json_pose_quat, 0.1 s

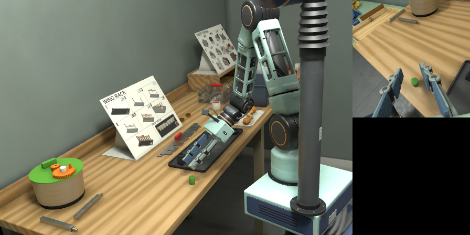R 402 48 93, 33 69 -64, 90 -43 0, 44. Base. Camera -450 952 714, 67 -66 -34, -73 -68 -9
{"arm": {"position": [0.402, 0.048, 0.093], "rotation": [0.225, -0.767, -0.482, -0.359], "gripper": 0.044}, "base": [0.000, 0.000, 0.000]}

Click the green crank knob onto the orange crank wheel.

{"arm": {"position": [0.384, 0.028, 0.083], "rotation": [0.225, -0.772, -0.476, -0.356]}}
